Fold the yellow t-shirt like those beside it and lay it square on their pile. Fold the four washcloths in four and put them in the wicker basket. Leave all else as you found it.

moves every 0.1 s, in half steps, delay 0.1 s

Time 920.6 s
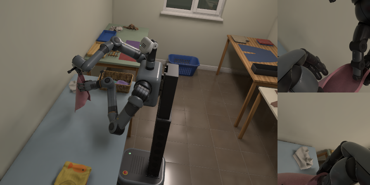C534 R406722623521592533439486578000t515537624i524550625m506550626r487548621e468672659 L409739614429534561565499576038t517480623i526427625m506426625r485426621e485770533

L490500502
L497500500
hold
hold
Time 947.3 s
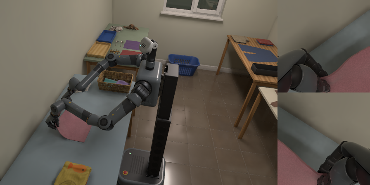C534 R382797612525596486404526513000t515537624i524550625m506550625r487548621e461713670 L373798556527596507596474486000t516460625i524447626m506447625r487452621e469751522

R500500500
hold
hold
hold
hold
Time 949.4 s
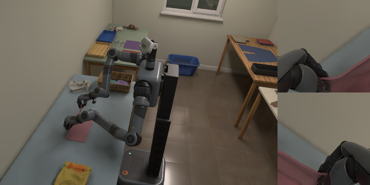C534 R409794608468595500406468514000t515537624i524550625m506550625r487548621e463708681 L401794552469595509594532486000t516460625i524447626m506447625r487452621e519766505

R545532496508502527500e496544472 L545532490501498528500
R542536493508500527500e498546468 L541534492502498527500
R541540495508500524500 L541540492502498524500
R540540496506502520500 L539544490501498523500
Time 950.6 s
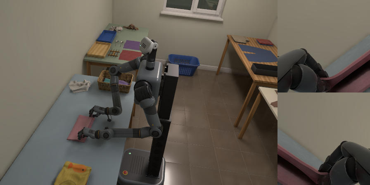C534 R428813606436576509424436511000t515537624i524550625m506550625r487548621e469740671 L419813549436577510576564489000t516460625i524447626m506447625r487452621e554775539

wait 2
Rt505530486i498481491 Lt505466484
Rt504521491i499489495m500496496r500505500 Lt504477490i499513495m500505497r500495500
Rt502502498i501506500m500510500r499512500e506508508 Lt502498497i500497499m500493499r499490500
Rt501489500i501516501m500515500r499515500 Lt501515500i501487500m500487500r498479502
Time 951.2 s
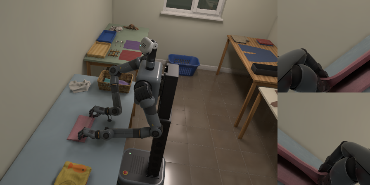C534 R428813606436576509424435511000t516537623i524551625m506551625r487550621e470741671 L420813549436577510576564489000t516460625i524446626m506446625r487450621e554775539

Rt501486500i502518500m500513499r499516500 Lt501516499i501485499m500486499r499485501
Rt501487501i501515499m500511499 Lt501516500i501487499m500489500r499490499
Rt500495500i501506499 Lt500506499i501495499m500496500
Ri500501500m500503500 Lt500501500
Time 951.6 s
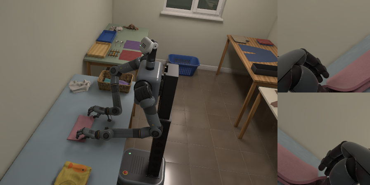C534 R428813606436576510424435511027t517525623i526569624m506567624r486568621e470741672 L419813549437577510576564489028t517476624i526431625m506431624r486432621e554775539

Li500501500
Ri500499500
Ri500499500e507510507 L499500501
R499502499
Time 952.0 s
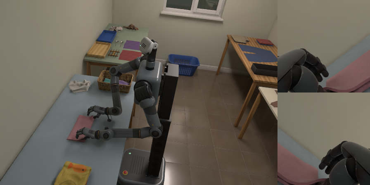C534 R427813606436576510424436511028t517524623i526569625m506569624r485569621e471742673 L419813549437577510576564489028t517476624i525431625m506431625r485431621e554775539

L501502501
hold
hold
hold
R521496498 L518494498
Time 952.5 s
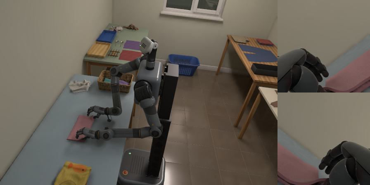C534 R427813606436576510424436511028t517524623i525568625m506569624r485569621e471742673 L419814549437577510576564489028t517475624i525432625m506431625r485431621e554775539

R540490496 L537488496
R544482495 L544482495
R537476496500496497500 L538476495499504499500
R520472499500486492500e486468523 L522470494497514492500
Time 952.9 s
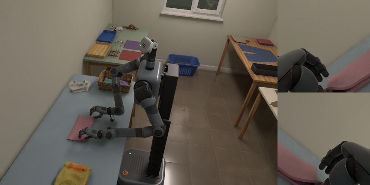C534 R435811605436577509424436511028t517525623i525568625m506569624r485569621e472743674 L427811548437577510576564489027t517475624i525432625m506431625r485431621e561770537

R503466503500478486500e478442537 L508464494497522486500
R496462504500476483500e481432546 L500462494495526485500
R496460504500476483500e487432546 L498460496495524485500
R499462504498480484500e493438543 L498460496497520486500
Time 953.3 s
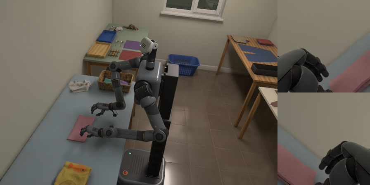C534 R436803605444583500417444498028t517525623i525568625m506569624r485569621e468729683 L429804547446583516579556474027t517475624i525432625m506431625r485431621e556758508

R500468506498484487500 L500468497497516489500
R499480504 L499482499498510496500
L500494500
L500498500500500500500
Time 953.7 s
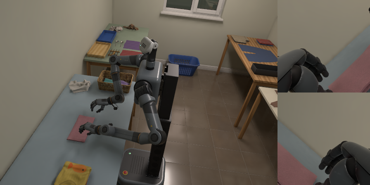C534 R436798606450587494414450490028t517525623i525568625m506569624r485569621e468723688 L429798546454586520579550466027t517475624i525432625m506431625r485431621e551750497

hold
hold
hold
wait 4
R494498500501494499500t500494500i501507500m500506500r499507500 L499496501499506499500t500505500i501494500m500494500r499494500
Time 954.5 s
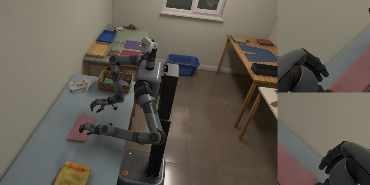C534 R436798606450587494414450491028t517525623i525568625m506569624r485569621e468723688 L429798546454586519579550466027t517475624i525432625m506431625r485431621e551749497

R490494502503488494500t500489500i501511500m500511500r499511500 L500494503496512496500t500511500i501489500m500489500r499489500
R484492502504484493500i501510500r499510500 L499492504494514495500i501490500m500490500
R482490502504482493500 L499490507496516493500
R480488501503482491500e500456517 L499488510494520492500
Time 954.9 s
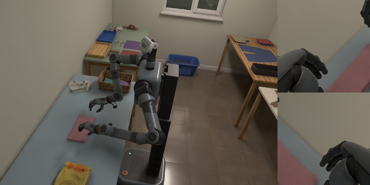C534 R434797606454588492413453481048t517515623i526579625m506579624r485579621e468717691 L429797547458588520578547458047t517485624i526421625m506421625r485421621e544741489

R480490498504480490500e500454514 L499490510491522492500
R476490494505476489500e502454513 L497492511491524492500
R474492492505474489500e503458511 L496492516493526490500
R471492492505474489500e502458507 L495492517491526489500
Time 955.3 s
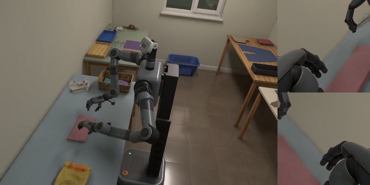C534 R430795605462592489415461466050t517514623i527580625m506580624r484580621e468707693 L429795549467592522572539443049t517486624i527420625m506420625r484420621e530726481

R470492491505472486500 L496494518491528489500
R473494488505472486500 L496496521491528489500
R473496485507472487500 L496496521491528489500
R474496487505476489500 L495496520493526490500
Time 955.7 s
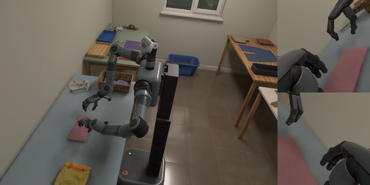C534 R424794603474596487420471447050t517514623i527580625m506580624r484580621e468700693 L429794553479596520561529427049t517486624i527420625m506420625r484420621e511710480

R478496488504478490500 L495496514493522493500e444462513
R481498488504480490500 L496496513493520493500
R476498485505478491500 L499498518491522492500
R470498480505472491500 L495496526491528492500
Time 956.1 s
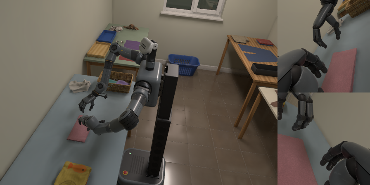C534 R420794600484598487428479433050t517514623i527580625m506580624r484580621e467698690 L428794556488598517550521416049t517486624i527420625m506420625r484420621e500703482

R465502473508468491500 L494504533490532493500
R462506464510466493500 L491508538490532496500
R461510454508468494500 L491510544490532496500
R460512449508468494500 L490512546490532496500
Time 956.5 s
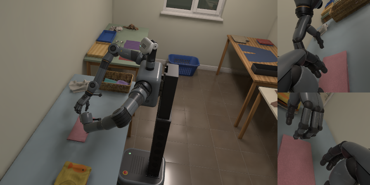C534 R412795594492599491446488417050t517514623i527580625m506580624r484580621e463699680 L427795563495599512531513406049t517486624i527420625m506420625r484420621e489707486

R463516449510468495500 L490516546490532499500
R466520451508470497500 L490520543490530499500
R471522458507472496500 L493522537491528497500
R476522467508472497500 L494522530493526499500
